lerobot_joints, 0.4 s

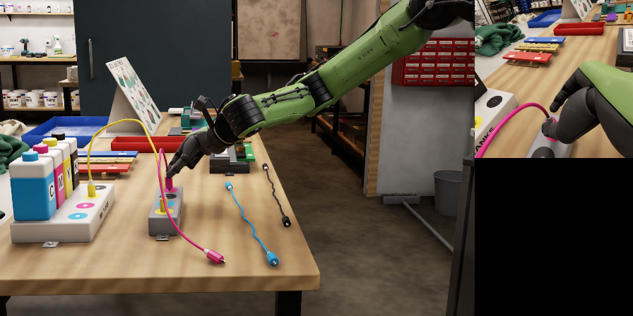R joints -5 54 99 -96 150, 402 -603 84, 50 -44 -75, -66 -75 1, 9, tips 16 30 124, 15 64 125, 7 44 69, -10 41 64. Torso joints 755. Base. Camera 1156 205 388, -75 -62 -24, -64 77 1
{"j1.pos": -5.4, "j2.pos": 53.9, "j3.pos": 99.3, "j4.pos": -96.0, "j5.pos": 150.0, "grip.pos": 9, "thumb_x.pos": 15.6, "thumb_y.pos": 30.2, "thumb_z.pos": 123.8, "index_x.pos": 15.4, "index_y.pos": 63.6, "index_z.pos": 124.9, "middle_x.pos": 6.8, "middle_y.pos": 44.1, "middle_z.pos": 68.8, "ring_x.pos": -10.0, "ring_y.pos": 40.8, "ring_z.pos": 63.6, "t1.pos": 755.4, "forward.pos": 0.0, "left.pos": 0.0, "turn_left.pos": 0.0}

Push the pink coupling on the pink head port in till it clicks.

{"j1.pos": -5.2, "j2.pos": 53.9, "j3.pos": 98.9, "j4.pos": -95.3, "j5.pos": 149.5, "grip.pos": 2, "thumb_x.pos": 15.1, "thumb_y.pos": 34.8, "thumb_z.pos": 123.9, "index_x.pos": 15.8, "index_y.pos": 59.0, "index_z.pos": 125.1, "middle_x.pos": 5.8, "middle_y.pos": 43.2, "middle_z.pos": 74.3, "ring_x.pos": -10.1, "ring_y.pos": 40.6, "ring_z.pos": 64.9, "t1.pos": 755.4, "forward.pos": 0.1, "left.pos": 0.0, "turn_left.pos": 0.0}
